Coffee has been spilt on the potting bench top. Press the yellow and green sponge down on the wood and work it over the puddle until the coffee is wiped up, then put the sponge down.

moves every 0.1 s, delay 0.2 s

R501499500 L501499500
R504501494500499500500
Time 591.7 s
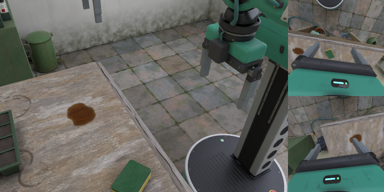C541 R456589449500600500547500412110e494547533 L541589356500600501547501412110e618549304

R508504483499497501500
R512507470499495501500
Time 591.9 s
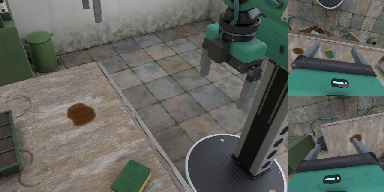C541 R456589449501600500547500412110e494547533 L541589356500600501547501412110e618549304

R515510459499495501500
R517512453499495502500
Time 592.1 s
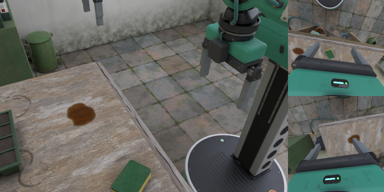C541 R458590444500600500549500413110e493547531 L541589356500600501547500412110e618549304

R518512451498495502500e495500462
R518513452498494502500 L502499501
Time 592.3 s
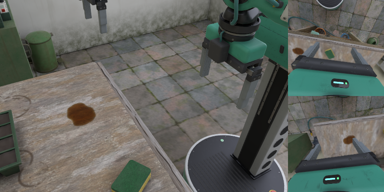C541 R461593435499600499552500415110e492548525 L541589356500600501547500412110e618549304

R518512452498494502500
R519513452498494502500
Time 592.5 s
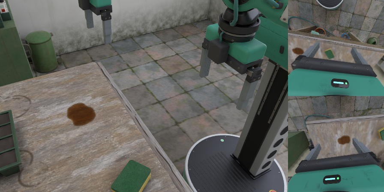C541 R465595424498600498556499417110e491548517 L540589355500600501547500412110e618549304

R518512452498493501500
R518513452498493501500
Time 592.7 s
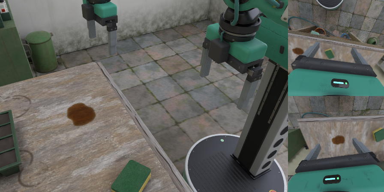C541 R468598414497600497560499420110e490548509 L541589356500600501547500412110e618549304

R518512452498493502500
R518513452498493502500e507505456
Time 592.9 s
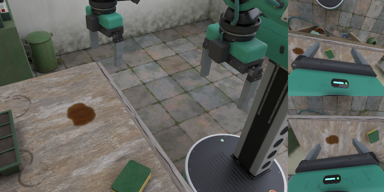C541 R472601403496600496564499423110e490550500 L541589356500600501547500412110e618549304

R518512452497493502500
R518512453497494502500
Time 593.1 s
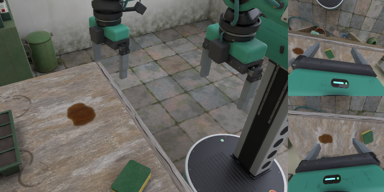C541 R476604392495600494568499426110e491551490 L541589356500600501547500412110e618549304

R518513453498494502500
R517514453498493502500
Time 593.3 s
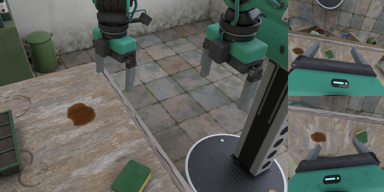C541 R480607382494600492571499430110e493552481 L541589355500600501547501412110e618549304

R516515453498493502500
R516518454498494502500
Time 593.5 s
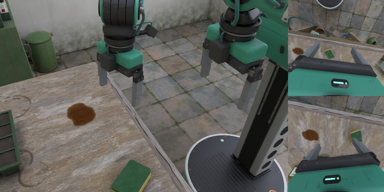C541 R483610371494599491574499433110e496554472 L541589356500600501547501412110e618549304

R516520455498494502500
R514524457497494502500
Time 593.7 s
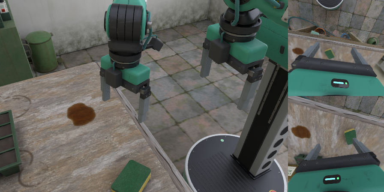C541 R487614361493599490578499437110e499557462 L541589355500600501547501412110e618549304

R511528460497494502500
R508530468498494502500
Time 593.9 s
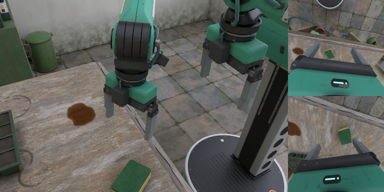C541 R490619351492599488581499441110e505560453 L541589355500600501547501412110e618549304

R505529478498494502500
R501522488498495502500
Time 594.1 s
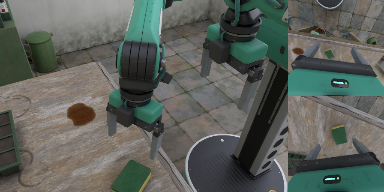C541 R492625342492599486583499444110e510565444 L541589355500600501547501412110e618549304

R499514496498496502500
R500507500499497501500
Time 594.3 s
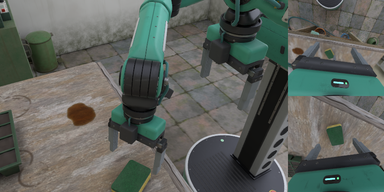C541 R493631338491598485585500448110e514569439 L541589355500600501547501412110e618549304

hold
hold
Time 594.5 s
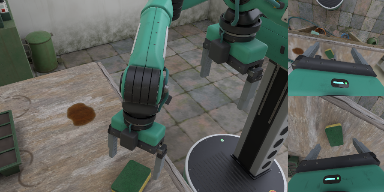C541 R493634337491598484587500450110e515571438 L541589355500600501547501412110e618549305

hold
hold
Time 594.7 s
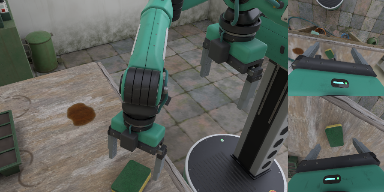C541 R493635337491598484587500451110e516572438 L541589356500600501547501412110e618549304

hold
R500497504
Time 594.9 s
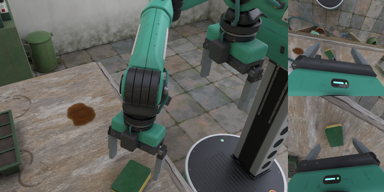C541 R493634337491598484587500451110e516572437 L541589355500600501547501412110e618549304

R501497504
hold
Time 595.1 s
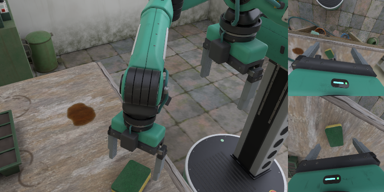C541 R493634337491598484587500451110e516572438 L541589355500600501547501412110e618549304

hold
R500506501
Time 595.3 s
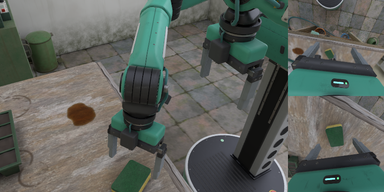C541 R493634337491598484587500451110e515572438 L541589355500600501547501412110e618549304

R498515500
R497523499
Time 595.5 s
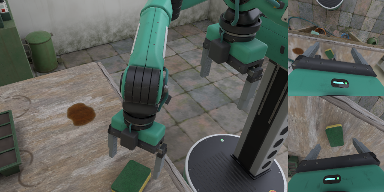C541 R493634337491598484587500451110e515572438 L541589355500600501547501412110e618549304

R497527499501500499500
R498525499
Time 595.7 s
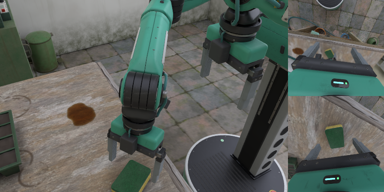C541 R492638337491598484587500451110e516574437 L541589355500600501547501412110e618549304

R500519499500500500460
R500511500500500501460
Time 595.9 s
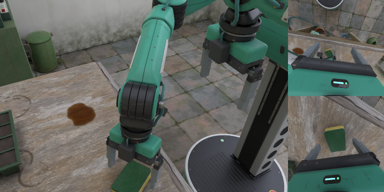C541 R491645336492599485587499451110e518577435 L541589355500600501547501412110e618549304

R500506502500500501460
R500502502500500500464
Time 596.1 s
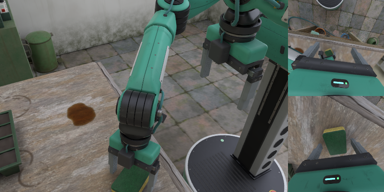C541 R491648335492598485587500451087e520580434 L541589355500600501547501412110e618549304

hold
hold
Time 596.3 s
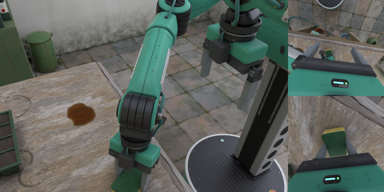C541 R491650335491598485587500451051e521581433 L541589355500600501547501412110e618549304

hold
R501499503500500500496
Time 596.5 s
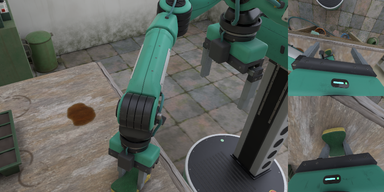C541 R491650335492599485587500451043e521581433 L541589356500600501547501412110e618549304

hold
hold
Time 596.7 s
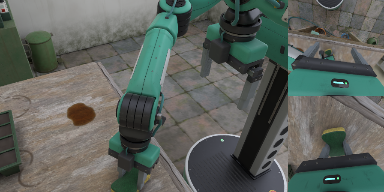C541 R491650335492599485587500451042e521581433 L541589355500600501547501412110e618549304

hold
R501491503
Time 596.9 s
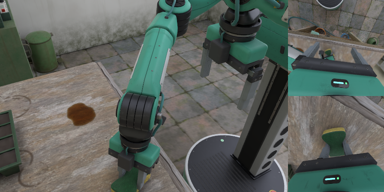C541 R491649335492599485587500451042e521581433 L541589355500600501547501412110e618549304

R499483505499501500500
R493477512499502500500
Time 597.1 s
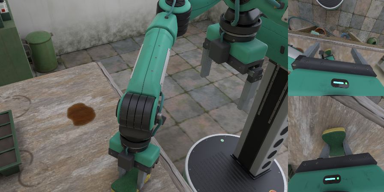C541 R491649335492599485587500451042e521581433 L541589355500600501547501412110e618549304

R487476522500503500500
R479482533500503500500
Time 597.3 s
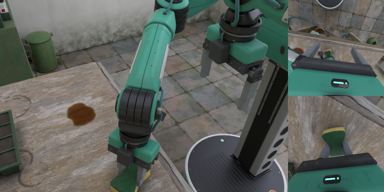C541 R490645336491598485587500450042e519579434 L541589355500600501547501412110e618549304

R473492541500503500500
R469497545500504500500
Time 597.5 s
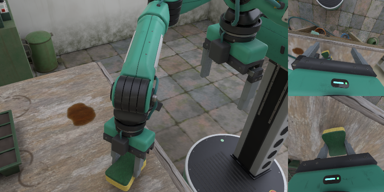C541 R487640341491598485586500448055e514576439 L541589355500600501547501412110e618549304

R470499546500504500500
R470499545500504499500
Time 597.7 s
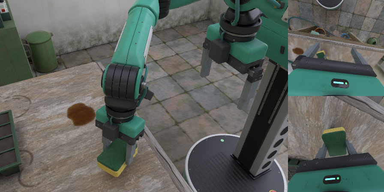C541 R480639350490598485584500446061e507574447 L541589356500600501547501412110e618549304

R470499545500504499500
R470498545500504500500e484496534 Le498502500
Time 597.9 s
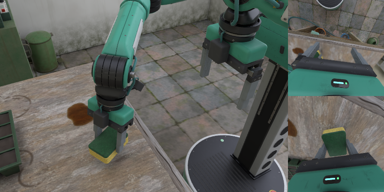C541 R474640360490598485583500444063e501573456 L541589356500600501547501412110e618549304

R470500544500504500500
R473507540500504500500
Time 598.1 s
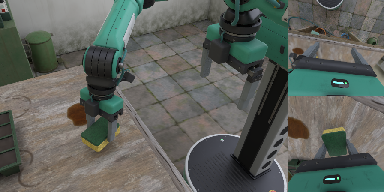C541 R467640369490598485581500441064e497573465 L541589355500600501547501412110e618549304

R478516534501504500500
R486521522501504500500
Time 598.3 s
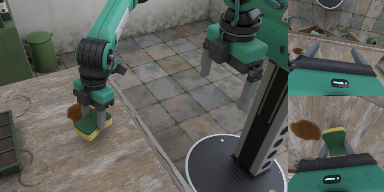C541 R460640378489598486579500439043e493571473 L541589356500600501547501412110e618549304

R493521511500503500500
R499517505500502500500
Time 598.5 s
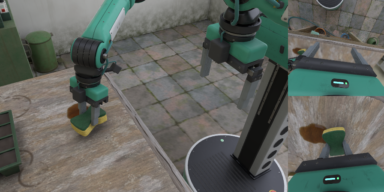C541 R456644384489599487577500437042e491573478 L541589356500600501547501412110e618549304

R500510503500502500500
R501505502
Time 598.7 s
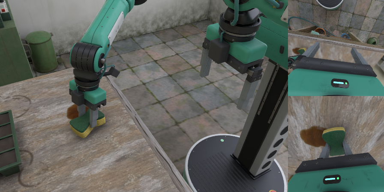C541 R455649386489599487576500435042e491575480 L541589356500600501547501412110e618549304

hold
hold
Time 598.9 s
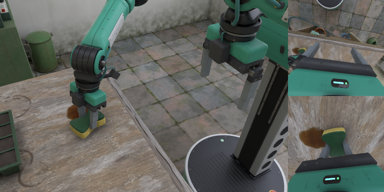C541 R455650386489598487575500434042e491576480 L541589356500600501547501412110e618549304

hold
R500502502
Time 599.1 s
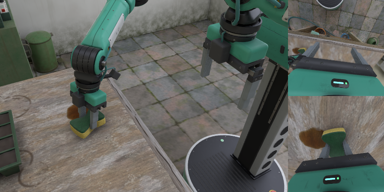C541 R455650386489598487575500434042e491576480 L541589356500600501547501412110e618549304

R496502506
R490502511
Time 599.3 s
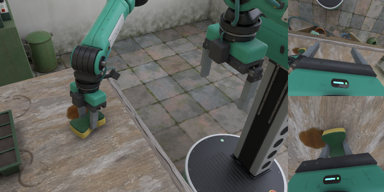C541 R455650386489598487575500434042e491576480 L541589356500600501547501412110e618549304

R483502517
R479502521
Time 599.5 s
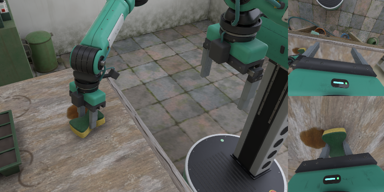C541 R454650387489598487575500434042e491577480 L541589355500600501547501412110e618549304

R477502522
R477502523
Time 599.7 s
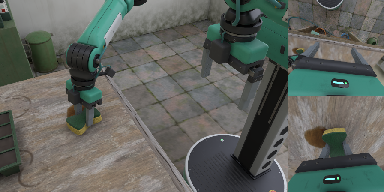C541 R450650390489598487575499434042e490577482 L541589355500600501547501412110e618549304

R477502523
R477502523
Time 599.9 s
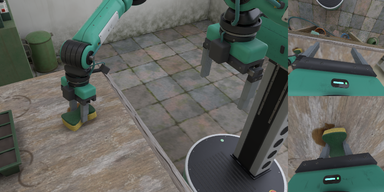C541 R445650394489598486575499434042e490577484 L541589356500600501547501412110e618549304

R478503523
R479502523
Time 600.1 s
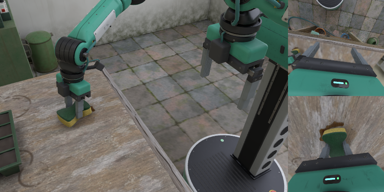C541 R441650398489598486575499434042e489578487 L541589356500600501547501412110e618549304

R487502525
R497502527
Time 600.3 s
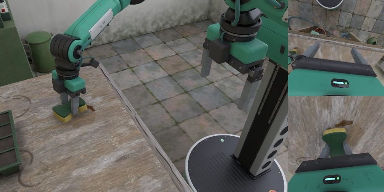C541 R436650402489598486575499434042e489578489 L541589355500600501547501412110e618549304

R511502518
R521502507
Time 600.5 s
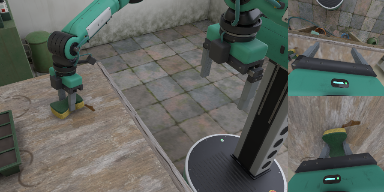C541 R434651407489598486575499434042e488578492 L541589355500600501547501412110e618549304

R526502494
R527502485501500500500
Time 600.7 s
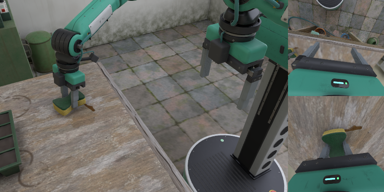C541 R437651410489598486575499434042e488578497 L541589356500600501547501412110e618549304

R527502480
R526502479
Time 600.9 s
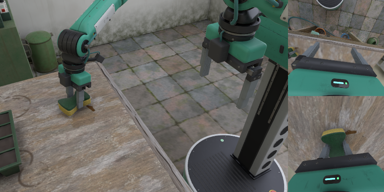C541 R441651408488598487575500434042e488577498 L541589356500600501547500412110e618549304

R525502479
R525502479
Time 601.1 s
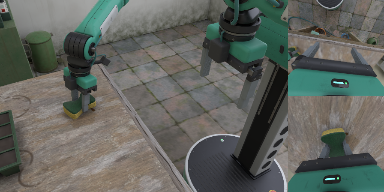C541 R446651404488598487575501434042e488576496 L541589356500600501547501412110e618549304

R526502479
R526502479
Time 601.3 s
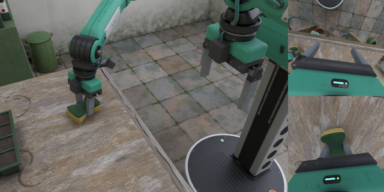C541 R451651400488598487575501434042e488576494 L541589356500600501547501412110e618549304

R526502479
R524502481
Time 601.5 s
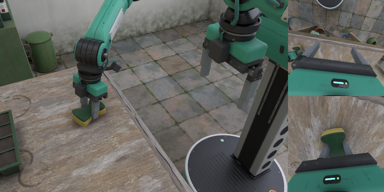C541 R455651396488598487575501434042e488576491 L541589356500600501547500412110e618549304

R520502484
R515502488
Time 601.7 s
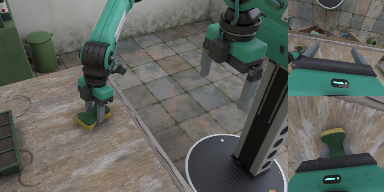C541 R460651392488598488575501434042e489576488 L541589356500600501547501412110e618549304

R510502493
hold
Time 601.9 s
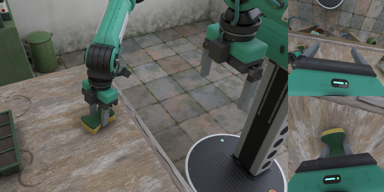C541 R463651389488598488575501434042e490576485 L541589356500600501547501412110e618549304

R504502499
hold
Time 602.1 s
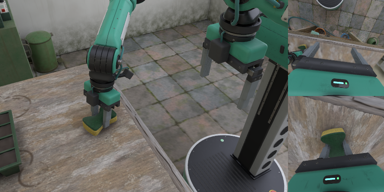C541 R464651388488598488575501434042e490576484 L541589356500600501547501412110e618549304

R501498500500500500500
R503493499500500499500
